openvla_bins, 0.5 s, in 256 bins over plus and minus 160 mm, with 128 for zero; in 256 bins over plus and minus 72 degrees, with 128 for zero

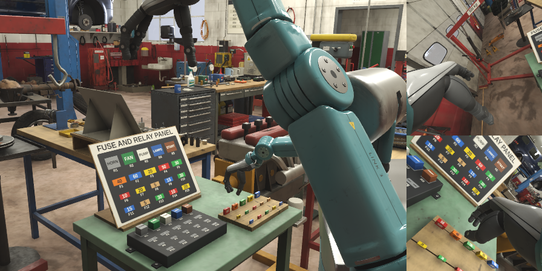R 117 208 1421, -6 96 29, -76 -23 61, 21, tips 15 29 125, 24 65 125, 6 65 125. L -77 -142 675, -11 96 26, 97 16 -16, 96, tips 15 12 123, 21 -106 124, 4 -106 125. Base. Camera 639, 2 -97 -25

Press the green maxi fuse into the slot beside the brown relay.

152 150 151 128 128 129 57 128 128 128 128 128 128 128 128 128 128 128 128 128 128 128 255 128 128 128 128 128 128 128 128 128 128 128 128
